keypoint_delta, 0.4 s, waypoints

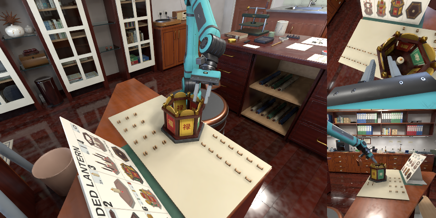R 131 368 562, -26 77 -58, -91 -1 41, 34. Base. Camera 546, -3 58 81, 100 5 0

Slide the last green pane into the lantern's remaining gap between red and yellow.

R527435533536501484465500515 B500500500
